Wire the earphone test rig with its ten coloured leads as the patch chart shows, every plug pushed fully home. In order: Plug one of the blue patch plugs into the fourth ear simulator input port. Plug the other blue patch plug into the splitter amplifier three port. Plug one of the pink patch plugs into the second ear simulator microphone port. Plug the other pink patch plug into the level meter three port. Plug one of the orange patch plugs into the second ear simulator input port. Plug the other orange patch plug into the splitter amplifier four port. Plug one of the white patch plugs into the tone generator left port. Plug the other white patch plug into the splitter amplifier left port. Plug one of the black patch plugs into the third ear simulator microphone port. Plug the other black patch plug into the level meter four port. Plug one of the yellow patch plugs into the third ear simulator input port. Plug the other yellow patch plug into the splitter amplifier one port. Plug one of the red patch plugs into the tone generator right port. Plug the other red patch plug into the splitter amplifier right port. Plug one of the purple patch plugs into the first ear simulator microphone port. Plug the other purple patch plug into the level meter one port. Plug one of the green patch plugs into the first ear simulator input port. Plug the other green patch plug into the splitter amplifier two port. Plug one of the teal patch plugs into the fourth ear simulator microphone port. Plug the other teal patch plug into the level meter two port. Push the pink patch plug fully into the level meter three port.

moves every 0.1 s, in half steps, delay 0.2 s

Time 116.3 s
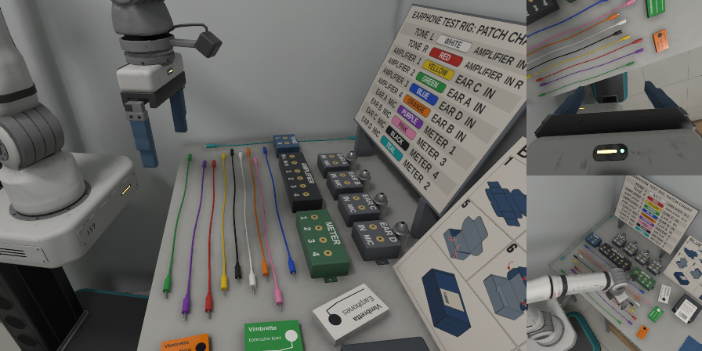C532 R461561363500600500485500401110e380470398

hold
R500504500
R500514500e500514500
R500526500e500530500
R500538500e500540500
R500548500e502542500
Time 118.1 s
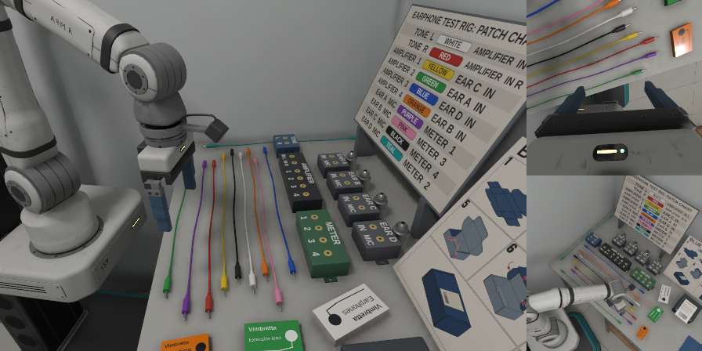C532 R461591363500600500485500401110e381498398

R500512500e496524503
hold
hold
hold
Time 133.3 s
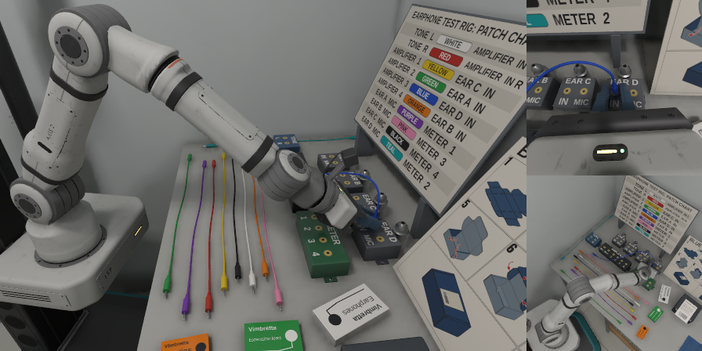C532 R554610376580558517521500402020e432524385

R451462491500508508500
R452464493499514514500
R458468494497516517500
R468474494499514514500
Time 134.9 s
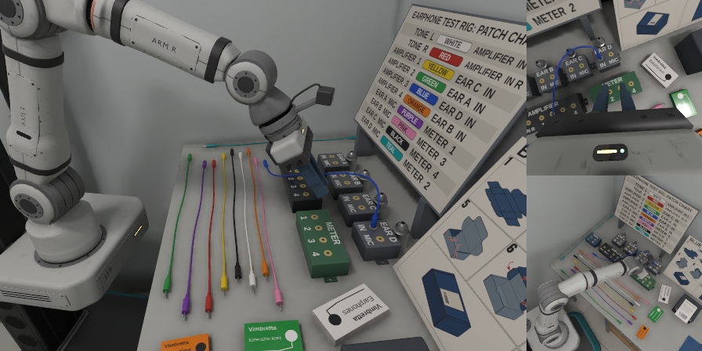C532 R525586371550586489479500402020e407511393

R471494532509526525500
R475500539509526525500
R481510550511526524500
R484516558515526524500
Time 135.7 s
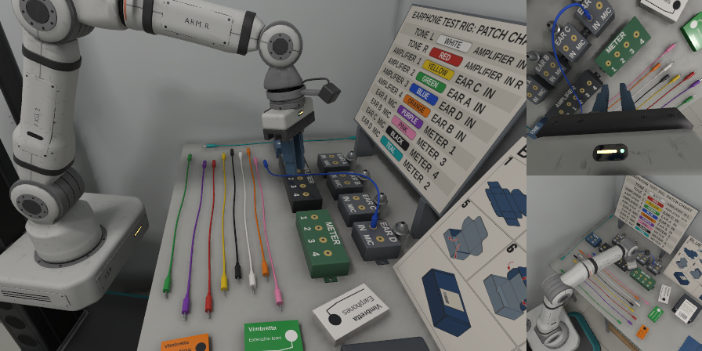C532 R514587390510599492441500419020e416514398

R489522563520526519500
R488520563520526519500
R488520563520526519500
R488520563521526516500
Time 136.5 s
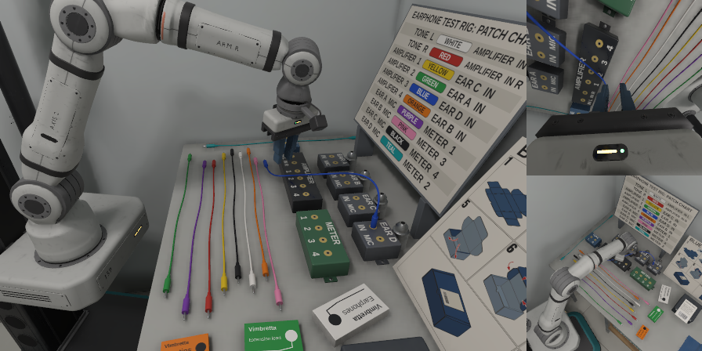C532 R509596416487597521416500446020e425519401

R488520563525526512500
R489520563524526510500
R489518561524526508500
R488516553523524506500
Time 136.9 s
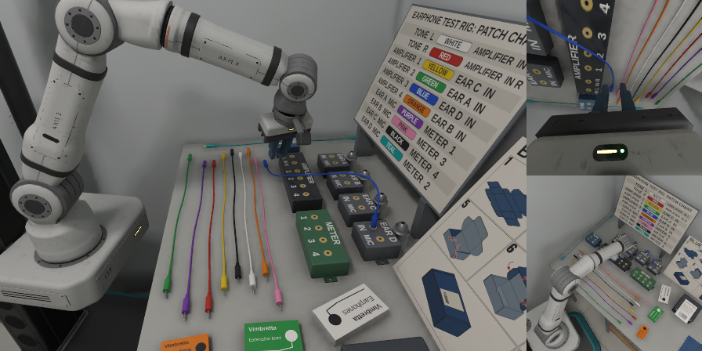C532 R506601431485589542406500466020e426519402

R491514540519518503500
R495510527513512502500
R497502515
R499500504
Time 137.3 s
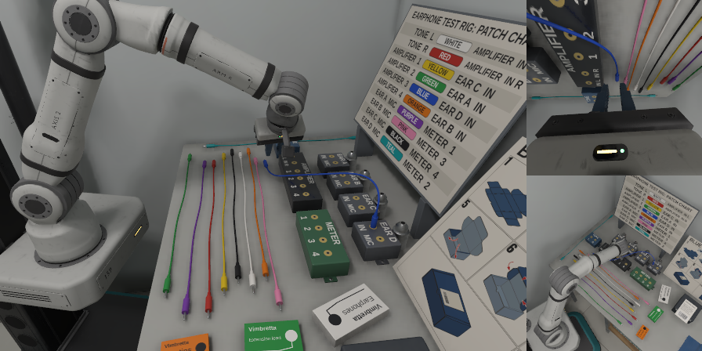C532 R504604441489582556402500480020e425519402

hold
hold
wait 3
R490516514506504501500
R481534530513506502500
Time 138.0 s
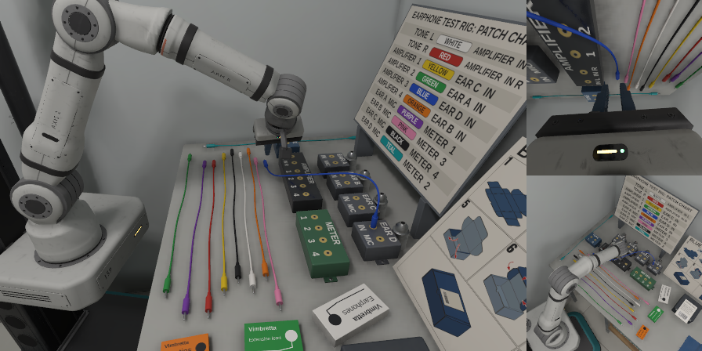C532 R504604441489582556402500480020e425518402

R480548543513506502500
R482554546509504502500
R488550543504502501500
R494542534
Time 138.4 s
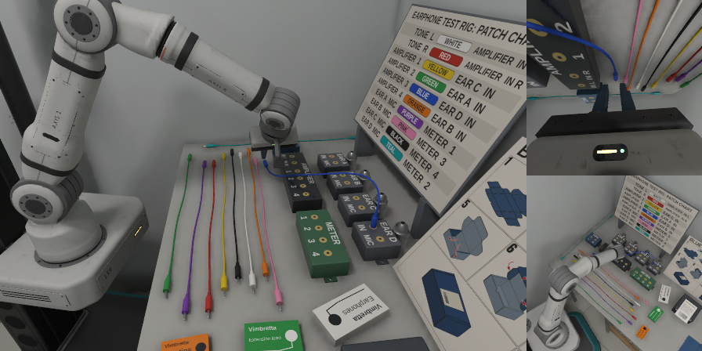C532 R500612448490578562401500484020e426519404

R496532521502500500500
R498526513
R499512504
R498506502500500500480
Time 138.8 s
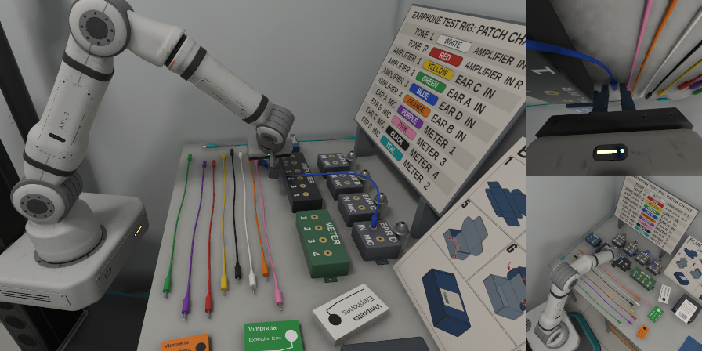C532 R499620454490577563401500485020e429521406

hold
hold
hold
hold
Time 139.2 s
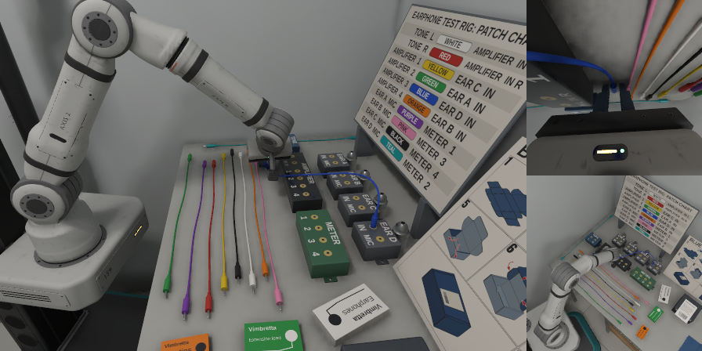C532 R498621454490576564401500485011e429521406

hold
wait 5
R504488497493498497500
R507470493487492496500
R504456491479486496500
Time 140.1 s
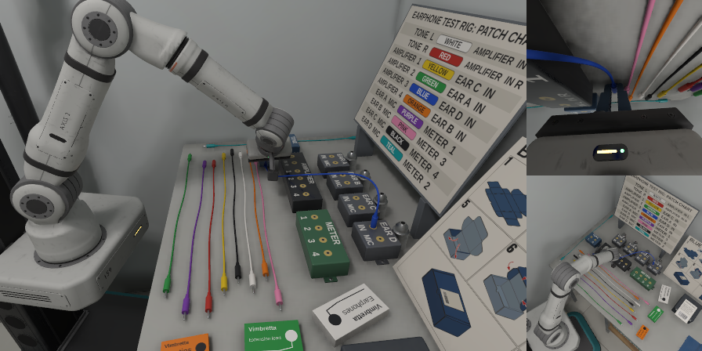C532 R498621454490576564401500484010e429522406

R504458489473482495500
R505464485468480492500
R506466480468480490500
R508472478470480489500
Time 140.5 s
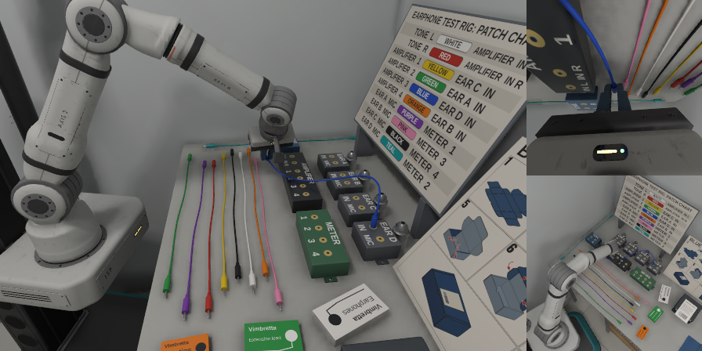C532 R499614453487585551403500475010e426520408

R510476476470480489500
R511478471469480487500
R511480470471480487500
R512484467471480485500
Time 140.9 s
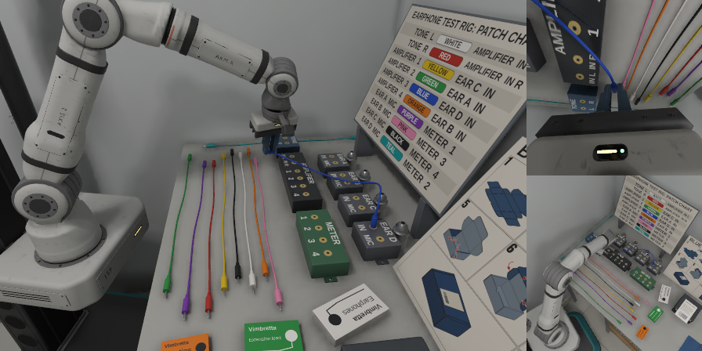C532 R502607447489596526409500459010e422518411

R514484467470480483500
R514484467472478483500
R514484465472478483500
R514484465474480480500
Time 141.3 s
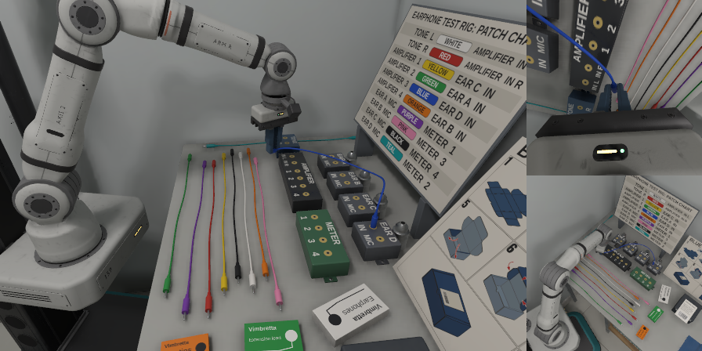C532 R504603440498600503416500445010e419517413

R512484467474480479500
R512484465476480478500
R512484467476480478500
R512484467477480476500
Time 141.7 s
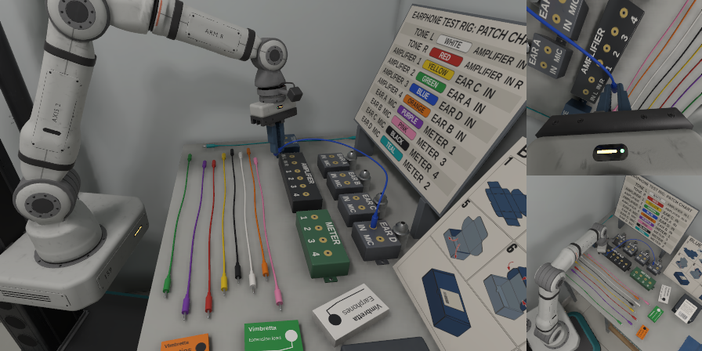C532 R507600434512598487425500434010e415515413

R514484467477480476500
R514484465479480475500
R512486465479480475500
R512486465481480473500
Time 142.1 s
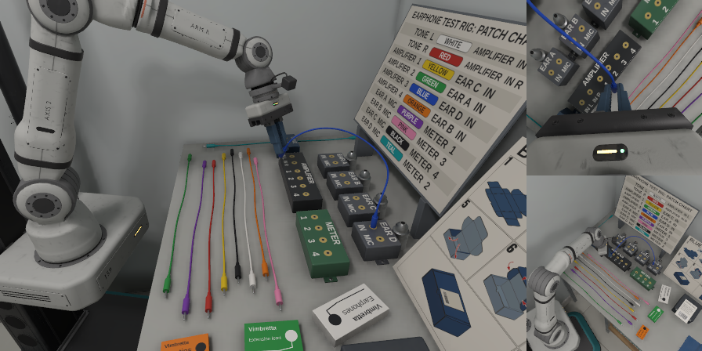C532 R510597427531591474436500424010e409512412

R514490469481480473500
R517498472483480473500
R520506476485480472500
R525520481490484478500
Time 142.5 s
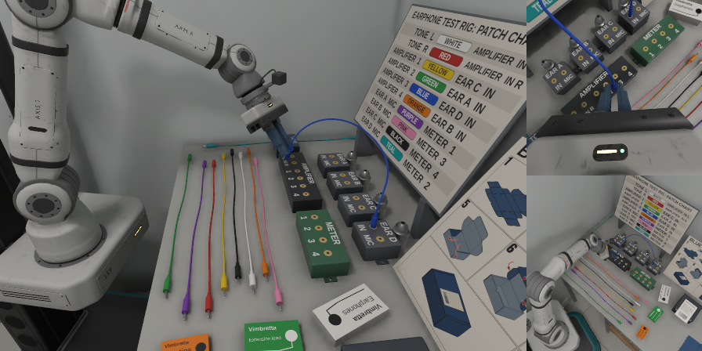C532 R513594419555577468450500414010e401509409

R530532486493488483500
R530538488
R524530489
R515518493
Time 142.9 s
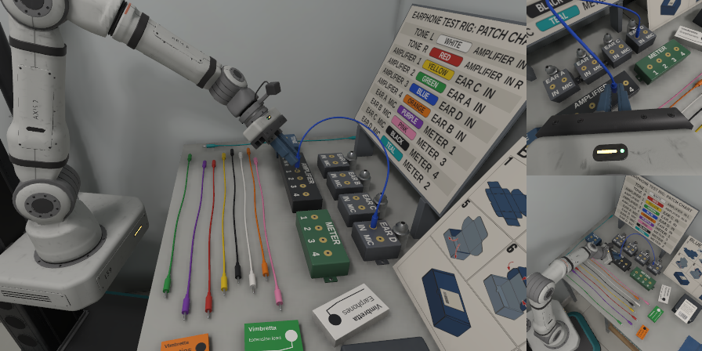C532 R518599415568566469459500409010e403510408

hold
hold
hold
hold
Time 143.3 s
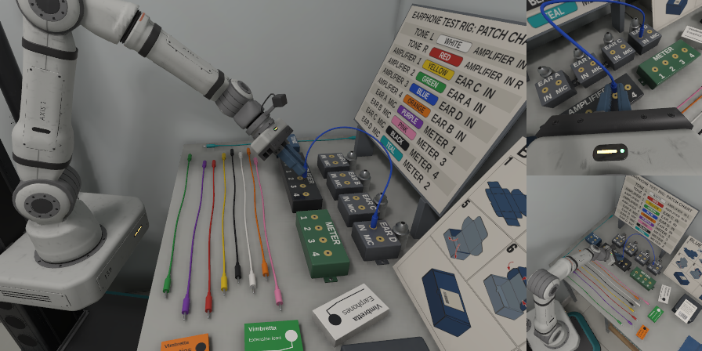C532 R522603414569566470459500409010e407511409

hold
hold
hold
R500508500
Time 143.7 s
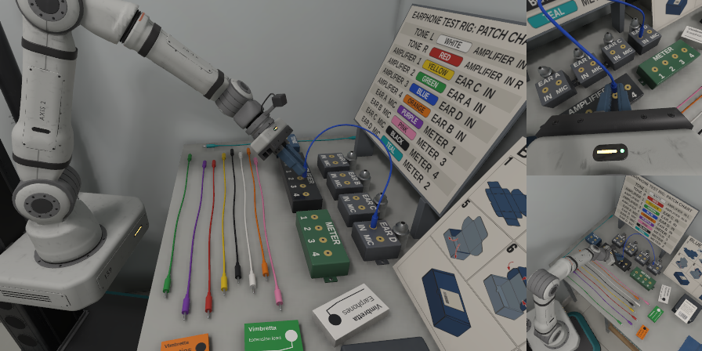C532 R522603414569566469459500409010e407511409

R500516500
R500518500
R500514500
R500514500
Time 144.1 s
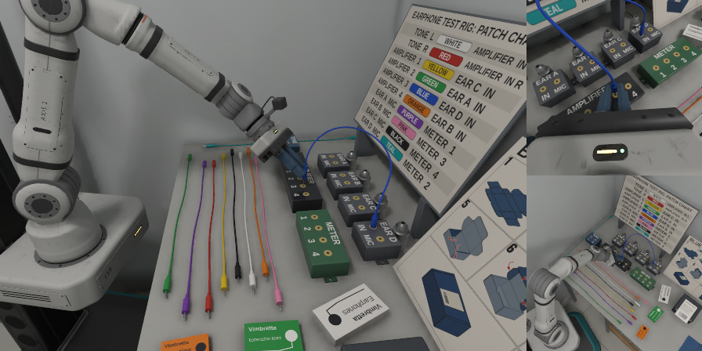C532 R522605414569566469459500409010e408512409

R500514500
R500514500
hold
hold
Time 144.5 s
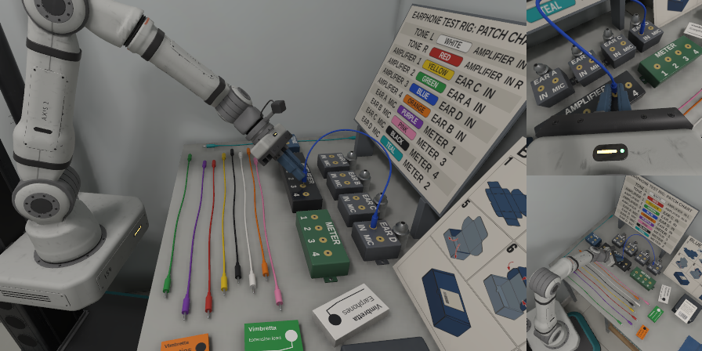C532 R522606414570564469459501409010e410512410

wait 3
R500504500
R500494500
R502490500
R500492498
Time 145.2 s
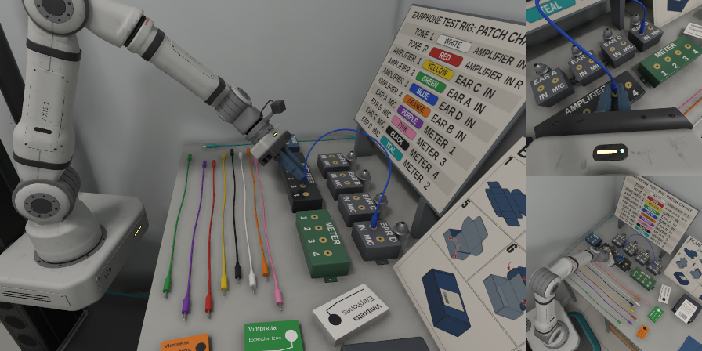C532 R522607414570565469459500409010e409512410

hold
hold
R498500500
hold
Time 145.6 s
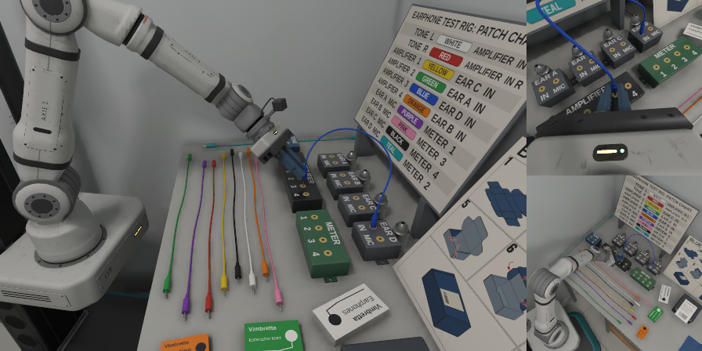C532 R522605413569566469459500409010e409512409

R498502500
R498508500
R498514500
R500516500
hold
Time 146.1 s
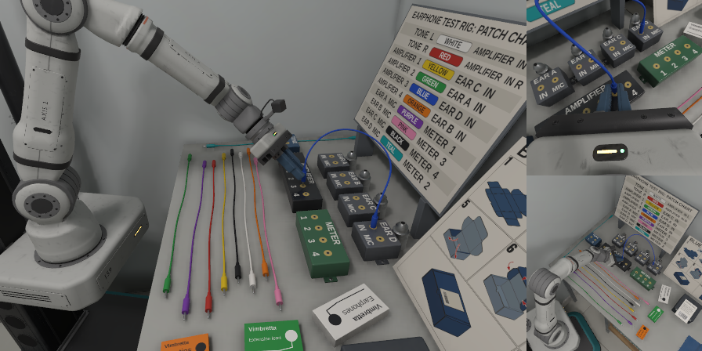C532 R521607414569566469459500409010e409512410

hold
R500506500
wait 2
R500512500
R500520500
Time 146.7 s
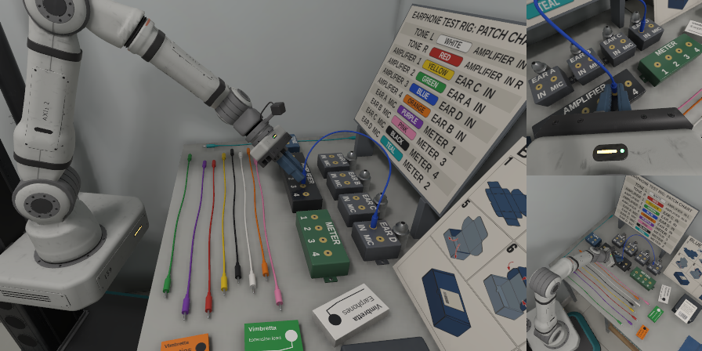C532 R521608414569565469459500409010e410512410

R500522500
R500526500
R500530500
R500526500
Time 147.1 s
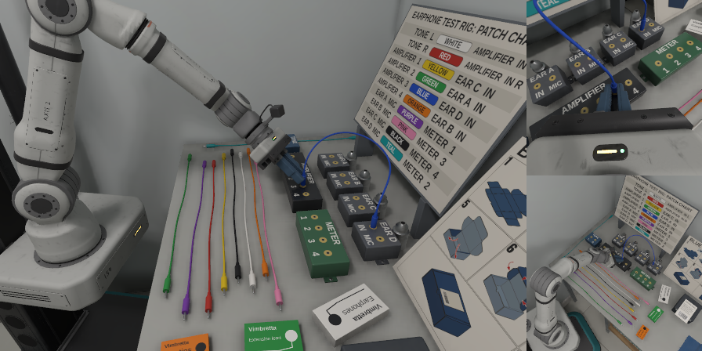C532 R521610414570564469459500409011e411513410

R502528500
hold
hold
R500514500
